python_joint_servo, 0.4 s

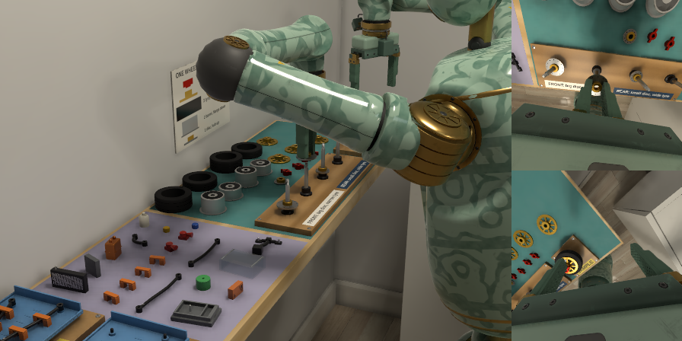R joints 138 61 -108 109 -111 118 -155, 483 -313 131, 0 0 -100, -32 -95 0, 110. L joints 129 33 -96 122 144 -104 124, 411 101 103, 0 0 -100, 8 -100 0, 17. Torso joints 196. Camera -271 1196 558, 55 -75 -36, -81 -59 -1
right.servo_j([2.411, 1.066, -1.878, 1.904, -1.945, 2.061, -2.701])
right.gripper.move(0.110)
left.servo_j([2.249, 0.578, -1.669, 2.126, 2.506, -1.815, 2.171])
left.gripper.move(0.017)
torso.move(0.196)

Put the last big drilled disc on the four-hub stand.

left.servo_j([2.186, 0.576, -1.692, 2.152, 2.410, -1.774, 2.177])
left.gripper.move(0.009)
